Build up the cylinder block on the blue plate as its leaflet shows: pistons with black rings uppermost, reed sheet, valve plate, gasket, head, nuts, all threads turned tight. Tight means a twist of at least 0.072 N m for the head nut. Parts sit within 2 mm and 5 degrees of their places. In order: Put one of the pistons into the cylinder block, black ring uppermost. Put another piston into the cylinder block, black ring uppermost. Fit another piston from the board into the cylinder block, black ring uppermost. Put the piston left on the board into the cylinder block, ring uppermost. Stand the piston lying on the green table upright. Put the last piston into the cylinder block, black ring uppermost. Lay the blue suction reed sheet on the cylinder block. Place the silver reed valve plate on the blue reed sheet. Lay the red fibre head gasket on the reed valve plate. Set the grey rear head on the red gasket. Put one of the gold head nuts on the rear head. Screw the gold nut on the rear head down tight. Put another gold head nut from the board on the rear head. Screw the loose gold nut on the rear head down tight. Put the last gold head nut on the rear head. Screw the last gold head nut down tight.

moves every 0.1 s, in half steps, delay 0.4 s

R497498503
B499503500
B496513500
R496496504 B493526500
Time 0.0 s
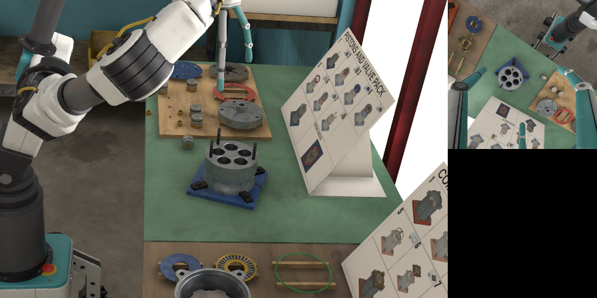C532 R507651580500600500488500599175t500404700i583548700m417548700e470619511

B490538500
B487548500
B484556499
B483561499
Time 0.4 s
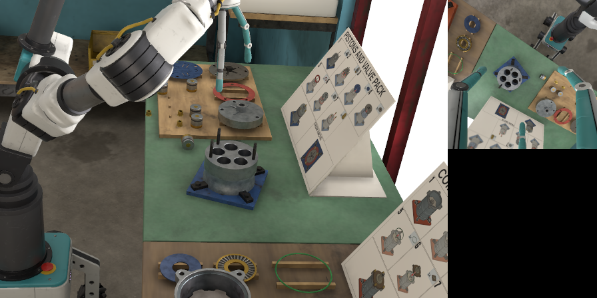C532 R504651585500600501488499599175t500404700i583548700m417548700e468619516

B482563500
B482562500
B483558500
B486552500
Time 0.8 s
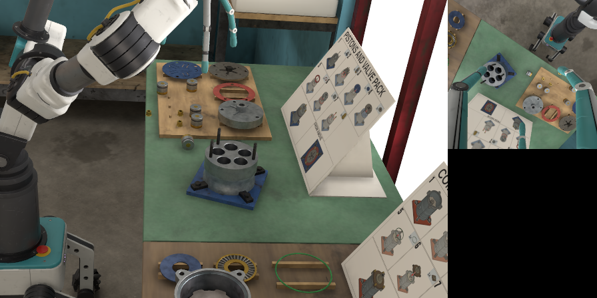C532 R495650607500600500488500599175t500404700i583548700m417548700e459618538

B488544500
B490534500
B494522500
B498510500
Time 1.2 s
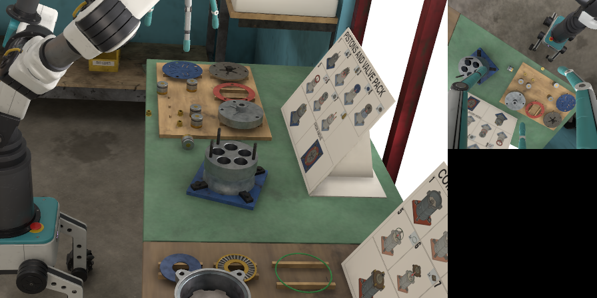C532 R485650631500600500488500599175t500404700i583548700m417548700e449619561

hold
hold
hold
hold
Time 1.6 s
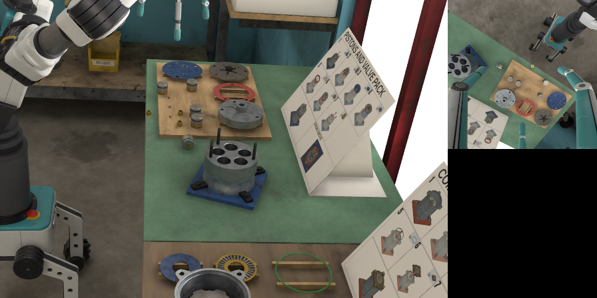C532 R481650641500600500488500599175t500404700i583548700m417548700e444620570

hold
hold
hold
hold
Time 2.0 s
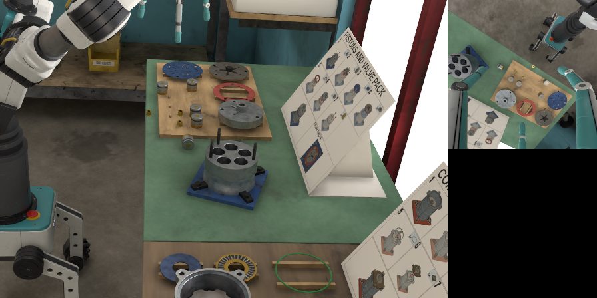C532 R482651639500600501488499599175t500404700i583548700m417548700e445620569

hold
R510510507500496500500t500503500i498499500m502499500
R526524513500492500500t500508500i493496500m507496500
R551548522500484500500t500512500i490494500m510494500
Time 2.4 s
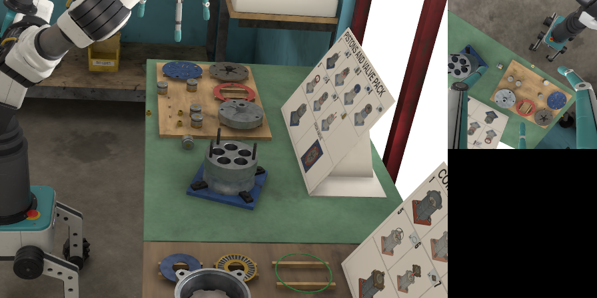C532 R482650640500600500488500599175t500404700i583548700m417548700e445619570

R569572528500478500500t500511500i490495500m510495500
R572606530500470500500t500511500i491495500m509495500
R565636527499466499500t500511500i490495500m509495500
R548658519500462497500t500511500i491494500m509494500e540568485
R532666513500462497500t500511500i491494500m509494500e530572473
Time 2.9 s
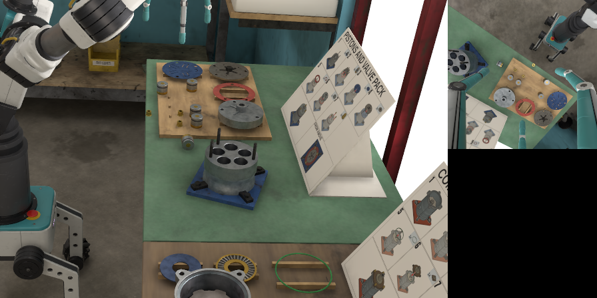C532 R487655642500600500483500599158t500415700i574543700m426543700e449622572

R516658509501464499500t500511500i491494500m509494500e523568472
R507642507501468499500t500511500i490495500m510495500
R502614504501476499500t500511500i490495500m510495500
R500584503t500511500i490495500m510495500
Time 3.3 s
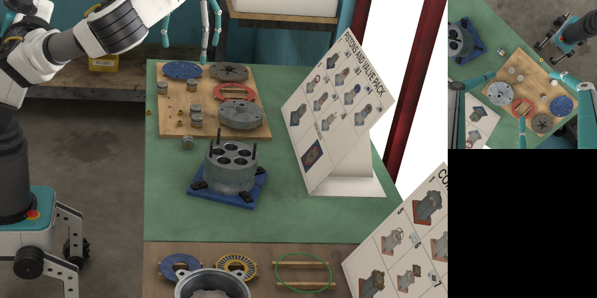C532 R497679645500600499463500593127t500431700i561535700m439535700e456631571

R499556501500492500500t500512500i490494500m510494500
R497536503t500512500i490494500m510494500
R497520503t500512500i490494500m510494500
R497510500t500512500i490494500m510494500
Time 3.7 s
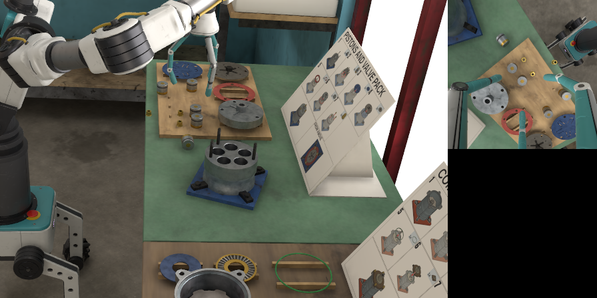C532 R499698646500600500450500587102t500444700i550529700m450529700e458639568

R497504500t500512500i490494500m510494500
Rt500506500i489494500m511494500
Rt500506500i495497500m505497500
Ri496497500m505497500
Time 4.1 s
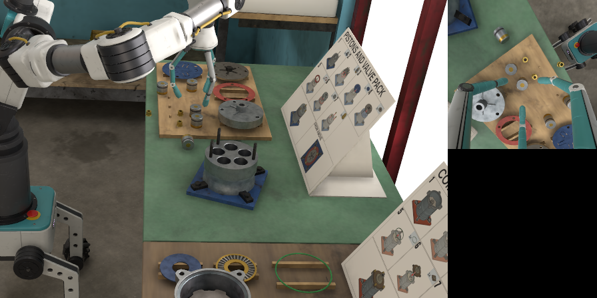C532 R499704646500600500448500586068t500462700i535521700m464521700e459641567

Rt500510498i491494497m509494497
Rt500501500i498499500m502499500
Rt500498500
hold
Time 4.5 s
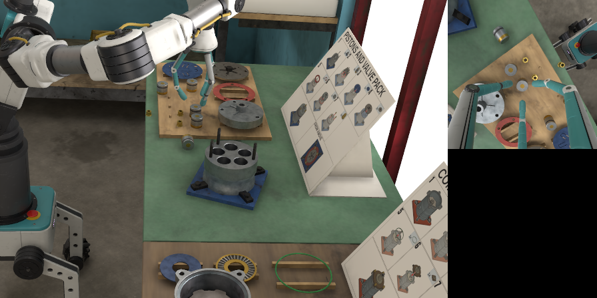C532 R499705646500600500448500586048t500470700i527516700m473516700e459642567

R497496503
R496494504
hold
hold
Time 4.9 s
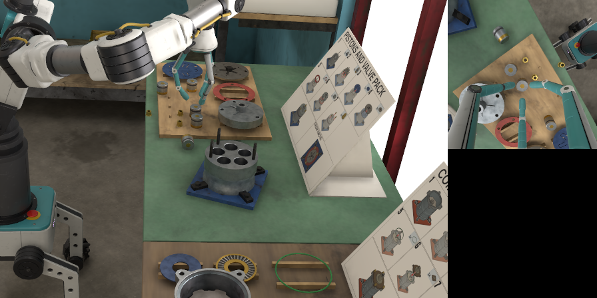C532 R499705646500600500448500586044t500472699i524514700m476514700e459642567

hold
hold
R496514502500494500500
R496528502500486500500
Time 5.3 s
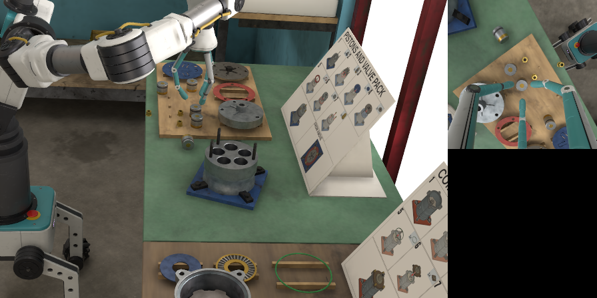C532 R499704646500600500448500586044t500472699i524514700m476514700e459641567

R497542500
R497542500
R497530500500496500500
hold
hold
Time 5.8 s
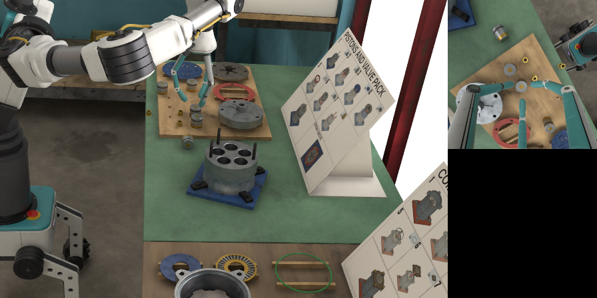C532 R498708646500600500444500583044t500472699i524514700m476514700e459643567

Rt500503500i497498500m503498500
Rt500505500i495497500m505497500
hold
Rt500505500i495497500m505497500
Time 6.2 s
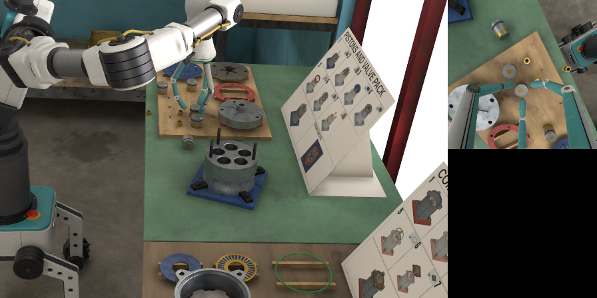C532 R498712646500600500443500582044t500472699i524514700m476514700e460645566

Rt500505500i495497500m505497500
Rt500505500i495497500m505497500
Rt500501500i498499499m502499499
Rt500505498i493496497m508495497
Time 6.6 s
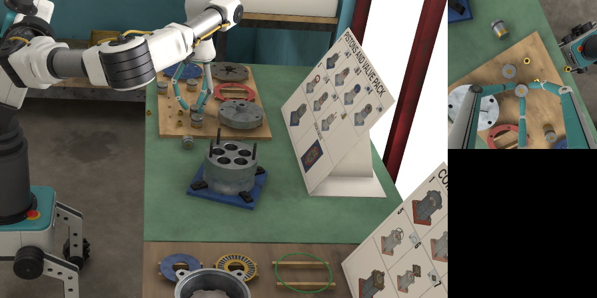C532 R498712646500600500443500582030t500478699i518510700m481511700e460645566

Rt500510497i487492495m514492495
Rt500513496i484491494m517490494
Ri484491494
Rm515491494
hold
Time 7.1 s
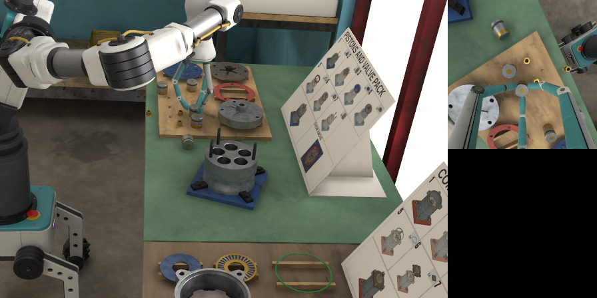C532 R498712646500600500443500582027t500479699i516509699m483510700e460645566

hold
R497478503
R499456501
R500420497e487470502
R504392487
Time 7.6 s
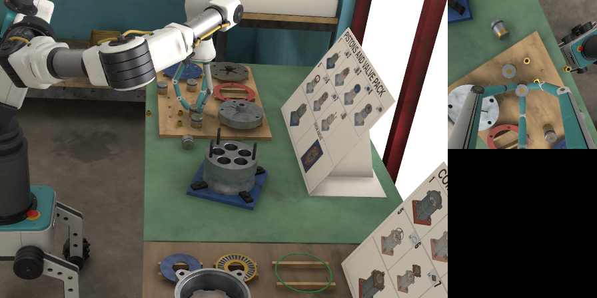C532 R498712646500600500443500582026t500480699i516509699m484510699e460645566

R512370463
R521360435
R532372399500498500500
R540392372e458494460
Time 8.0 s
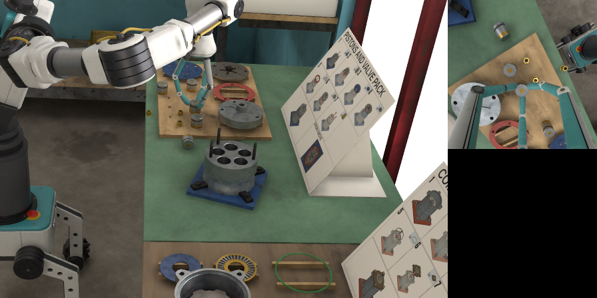C532 R499705646500600500443500582026t500480699i516509699m484510699e458641567

R546424350e457506453
R552450339e459514452
R554472333e467522456
R557486330e471526460
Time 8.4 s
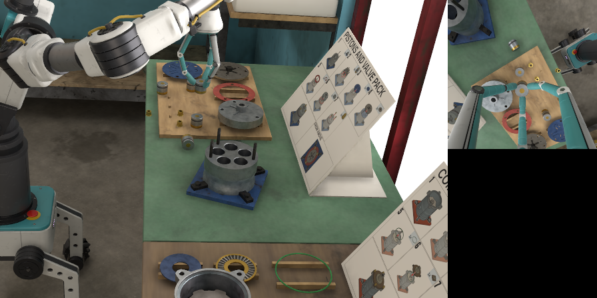C532 R502685635500600500442500582026t500480699i516509699m484510699e453637563

R555492329e477522469
R555496329e482518475
R555498329499498499500e488514484
R553506335
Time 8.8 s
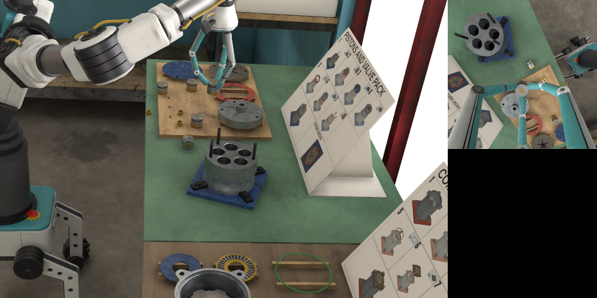C532 R512677607500600501442499581026t500480699i516509699m484510699e447640556

R544530362
R532556396
R520568440
R509564473
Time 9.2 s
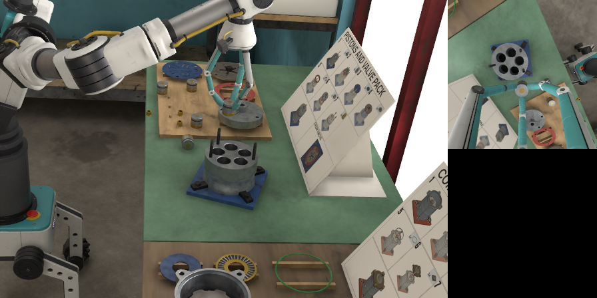C532 R520677583499600501442499581026t500480699i516509699m484510699e444642553

R501548493
R499534499
R497520503499500499500i485490494m515490494
R497512503
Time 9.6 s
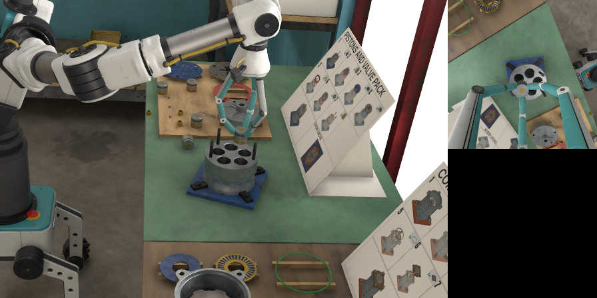C532 R525685567500600501441499581026t500480699i516509699m484510699e443647550

R497504503
hold
hold
hold
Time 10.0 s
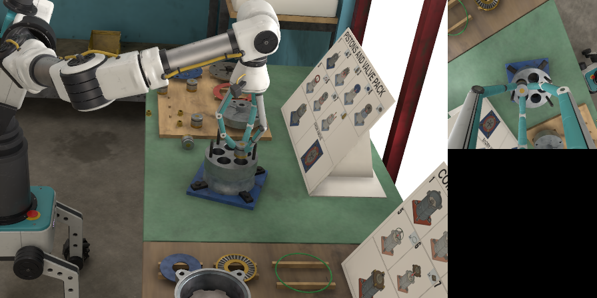C532 R526691566500600500441500581026t500480699i516509699m484510699e443649549

R499502504
R500506503
R500510503
R500510503
R497510503
R497510503
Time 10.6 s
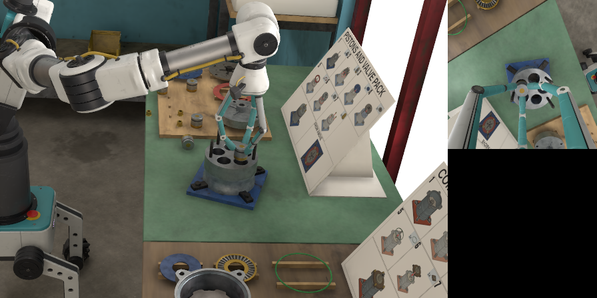C532 R526692566500600500441500581026t500480699i516509699m484510699e443649549

R497512503
R497512503
R497514503
R497512503
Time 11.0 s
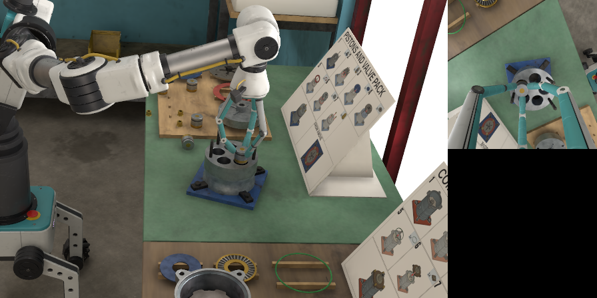C532 R526694566500600500441500581026t500480699i516509699m484510699e442650548

R496510502
R496510502t500510497i488493496m511492496
R497508503t500504499i495497499m504497499
Rt500499500i501500500m500501500
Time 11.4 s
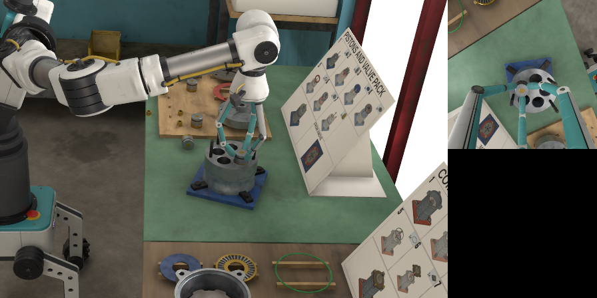C532 R526697566500600500441500581026t500480699i516509699m484509699e442651548

Rt500499500i501501500m499501500
Rt500498500i501501500m499501500
Rt500498500i502501500m498501500
Rt500496500i503502500m497501500
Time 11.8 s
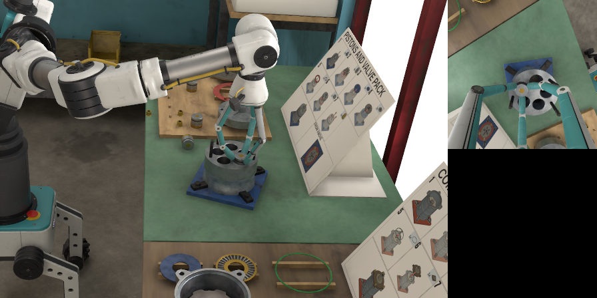C532 R526699566500600500441500581028t500478699i517509700m483510700e442652547

Rt500498500i504502500m496502500
hold
Ri501501500
hold
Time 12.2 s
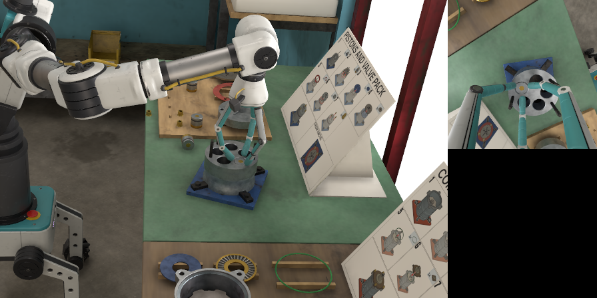C532 R526699566500600500441500581034t500475699i520511700m481511700e442652547

hold
R496478502
R496456502
R495424506e514468521
R492402517t500497500i502502500m498501500e517454529
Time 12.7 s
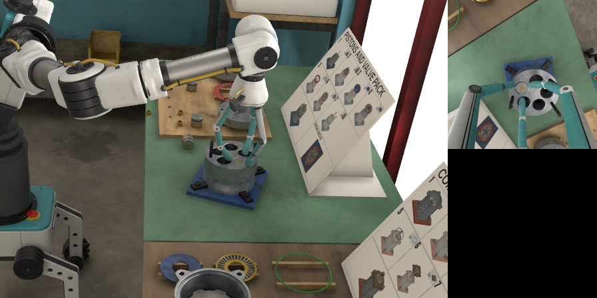C532 R526699566500600500441500581038t500474699i522512700m478513700e442652547

R477410558
R460430601i502501500m498501500
R443458637
R437478656
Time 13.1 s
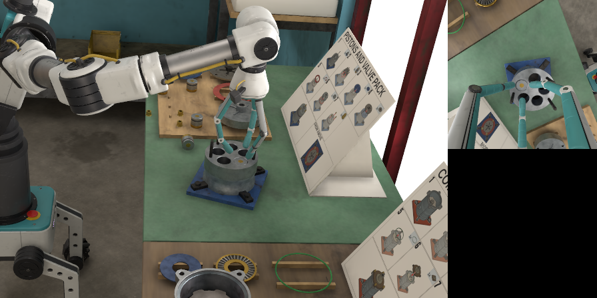C532 R526690567500600500441500581039t500474699i522513700m478513700e443648549

R432490665e512490514
R432498668e517484520
R432506668e521484524
R432518665e528484531
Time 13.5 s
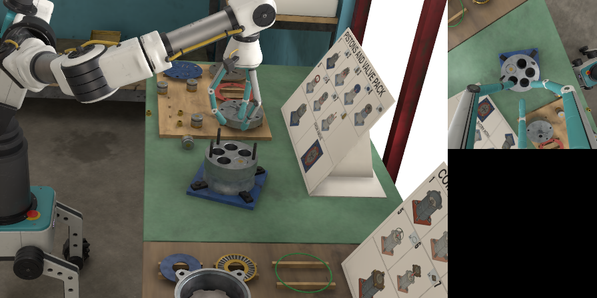C532 R519682584501600500441501581044t500471699i524514700m476514700e444644551

R436538658
R441560646
R451580617
R463592585
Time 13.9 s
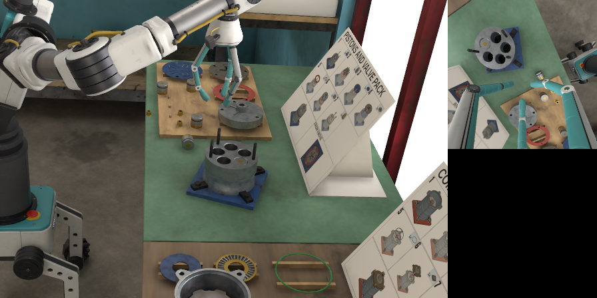C532 R509682610501600499441501581044t500471699i524514700m476514700e447641555

R476584551
R487570526
R492548512e503518494
R496532504
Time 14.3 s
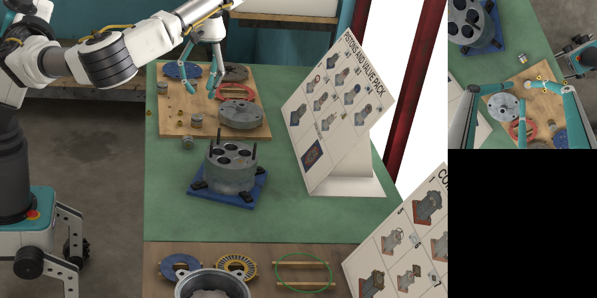C532 R502693630501600499441501581044t500471699i524514700m476514700e452642560

R497518503
R499510501
hold
hold
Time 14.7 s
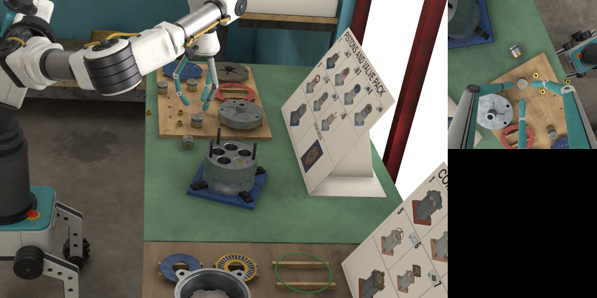C532 R500703633500600500441500581044t500471699i524514700m476514700e453645559

hold
R497514500
R496528499
R496540499
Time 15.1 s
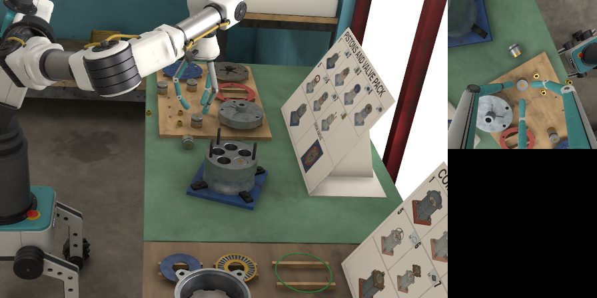C532 R500705633500600500441500581044t500471699i524514700m476514700e453645559

R497540500
R499530501
hold
hold
Rt500503500i497498500m503498500
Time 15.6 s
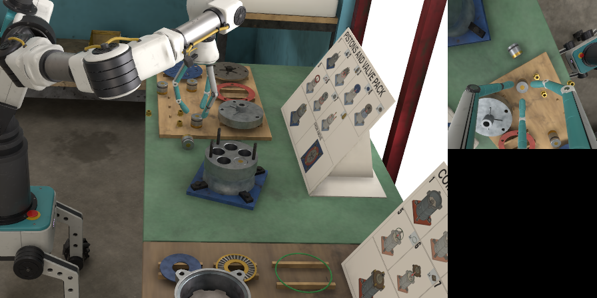C532 R500710633500600500441500581044t500471699i524514700m476514700e453647558

Rt500505500i495497500m505497500
Rm505497500
Rt500505500i495497500m505497500
Rt500505500i495497500m505497500
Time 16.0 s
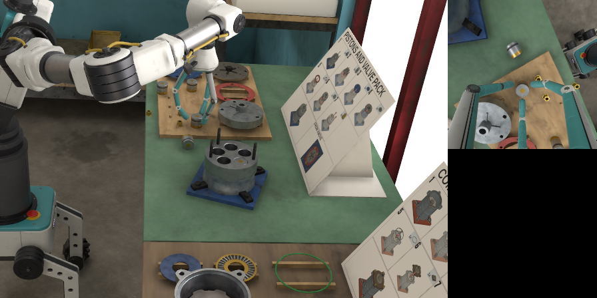C532 R500712633500600500441500581042t500472699i524514700m476514700e453648558

Rt500505500i495497500m505497500
Rt500501500i498499499m502499499
Rt500504498i492496497m508496497
Rt500509497i486493495m514493495
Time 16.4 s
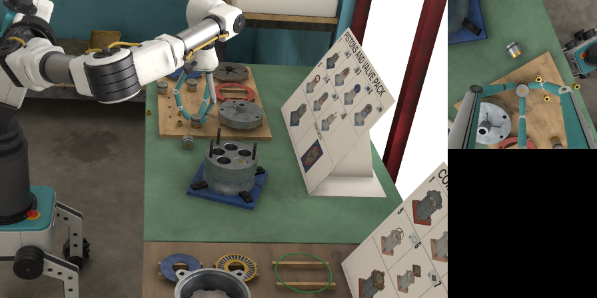C532 R500712633500600500441500581030t500478699i519510700m482510700e453648558

Rt500513496i483491494m517491494
Rm517491494
Rt500511497
Ri483490494
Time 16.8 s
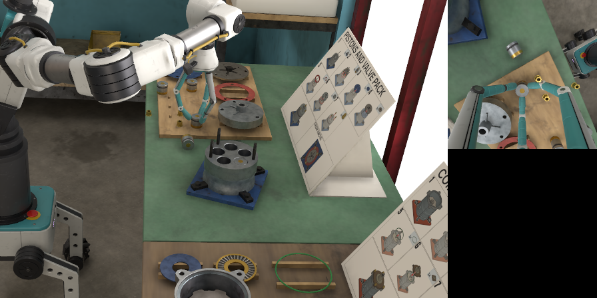C532 R500712633500600500441500581026t500480699i517510700m483509700e453648558

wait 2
R497478503
R497454500
R498414496
R501382487500502500500e488460508
R507360463500506500500e479452505
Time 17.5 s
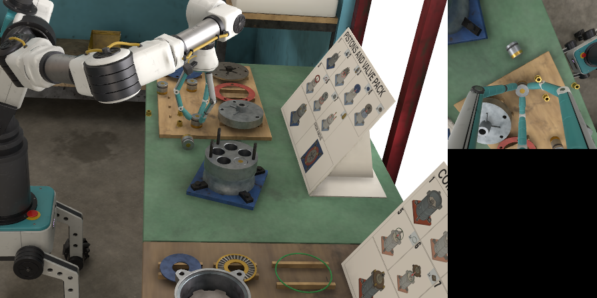C532 R500712633500600500441500581026t500481699i517509700m483509700e453648558

R512350436500508500500e471458496
R520366397500508500500e465476482
R527394366500508500500e460494469
R532432340497508500500e458512460
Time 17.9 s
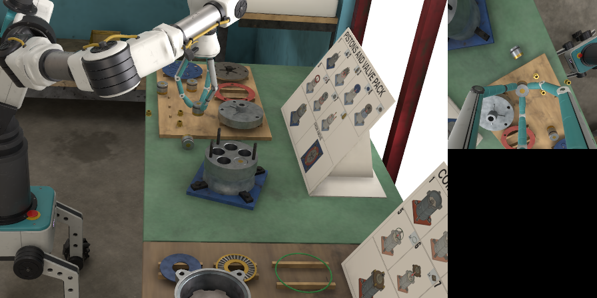C532 R501697631500600500442500582026t500481699i517509700m483509700e451643559

R537462325497508500500e458522457
R536482320497508500500e460526458
R537496323499508499500e461522462
R531524344499508499500
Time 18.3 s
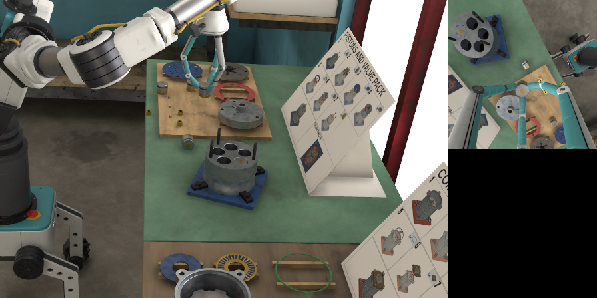C532 R506678609500600501446499584026t500481699i517509700m483509700e445640555

R524550376
R513568423497504500500
R508568461
R501554487
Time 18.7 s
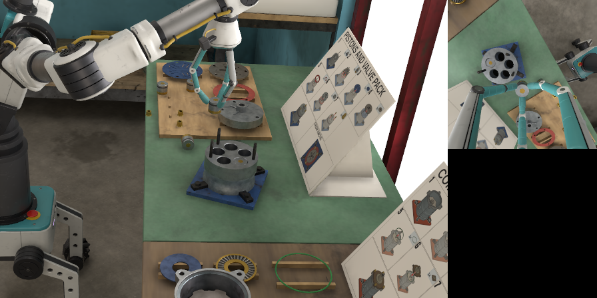C532 R511679582500600501450499587026t500481699i517509700m483509700e439644548

R499536499
R497522503
R497512503
hold
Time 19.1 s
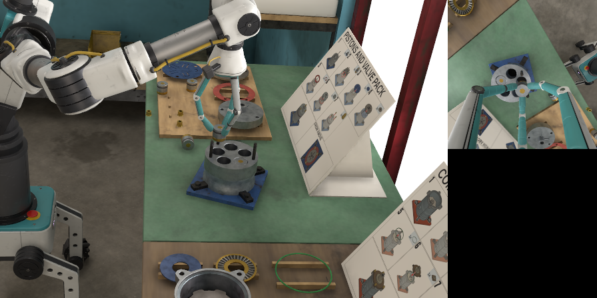C532 R513688575499600500451500587026t500481699i517509700m483509700e436649544

Ri483492494
hold
hold
R499500501
